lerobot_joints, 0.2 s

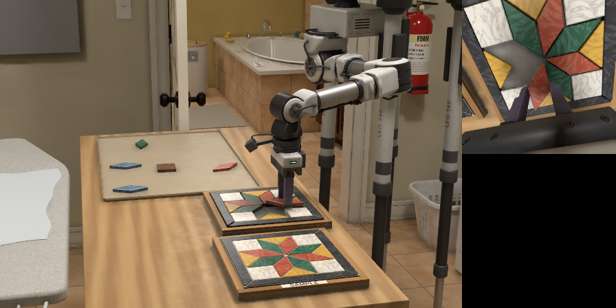R joints -92 95 96 88 85 84 18, 618 423 45, 0 0 -100, -23 -97 0, 37. Torso joints 653. Base. Camera 1436 1832 655, -41 -86 -29, -90 43 0
{"j1.pos": -92.0, "j2.pos": 95.5, "j3.pos": 96.3, "j4.pos": 88.1, "j5.pos": 84.6, "j6.pos": 83.8, "j7.pos": 18.0, "grip.pos": 34, "t1.pos": 652.9, "forward.pos": 0.0, "left.pos": 0.0, "turn_left.pos": 0.0}

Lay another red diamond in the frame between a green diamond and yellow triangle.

{"j1.pos": -91.9, "j2.pos": 94.9, "j3.pos": 96.8, "j4.pos": 88.1, "j5.pos": 85.1, "j6.pos": 83.2, "j7.pos": 18.1, "grip.pos": 28, "t1.pos": 652.9, "forward.pos": 0.0, "left.pos": 0.0, "turn_left.pos": 0.0}
